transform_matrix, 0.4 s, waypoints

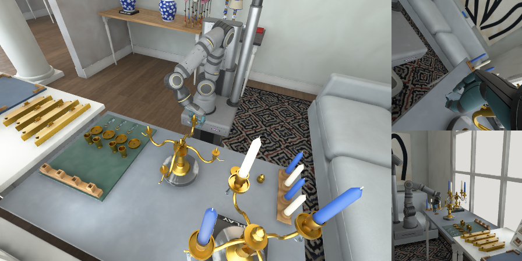R 342 35 108, 10 1 -99, -8 100 0, 12, tips 12 22 105, 13 56 106, 5 37 56. Base. Camera 916 200 656, -69 -20 -70, -34 94 7
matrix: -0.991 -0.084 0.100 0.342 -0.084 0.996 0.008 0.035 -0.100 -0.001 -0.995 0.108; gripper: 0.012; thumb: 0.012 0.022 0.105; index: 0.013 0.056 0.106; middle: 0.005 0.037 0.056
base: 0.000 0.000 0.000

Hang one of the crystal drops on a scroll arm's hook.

matrix: -0.991 -0.083 0.103 0.349 -0.083 0.997 0.006 0.035 -0.103 -0.002 -0.995 0.105; gripper: 0.000; thumb: 0.014 0.028 0.104; index: 0.014 0.050 0.105; middle: 0.005 0.037 0.057
